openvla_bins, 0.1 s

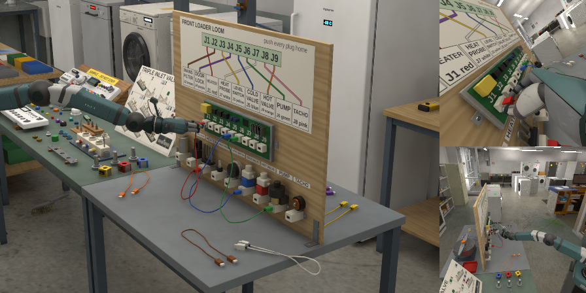R -75 -81 2470, 83 -4 56, 55 27 -79, 11, tips 15 28 124, 15 65 126, 7 44 76. Base. Camera 995, -1 -94 -33

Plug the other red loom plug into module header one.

128 128 128 128 128 128 30 128 128 128 128 128 128 128 128 128 128 128 128
